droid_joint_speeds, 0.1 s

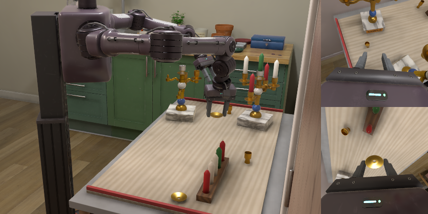R joints 97 47 -103 89 -72 16 44, 536 -206 205, 0 26 -97, -100 1 0, 54. L joints 89 50 -104 58 -45 34 -125, 673 320 192, 35 -52 -78, -83 -56 0, 44. Torso joints 755. Base. Camera 101 -1523 729, 15 93 -34, 99 -16 1

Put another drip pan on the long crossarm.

[-0.12, -0.41, 0.21, 0.17, 0.01, -0.19, 0.58, 0.60, 0.00, 0.00, 0.00, 0.00, 0.00, 0.00, 0.00, 0.60, 0.000, 0.000, 0.000, 0.00]
